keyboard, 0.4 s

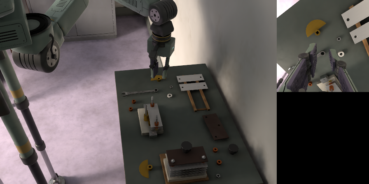R 73 674 821, 0 100 -1, 91 0 -42, 26. Base. Camera 1528, -1 69 73, 100 1 0

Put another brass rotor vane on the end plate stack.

> d2 f13 w31 q10
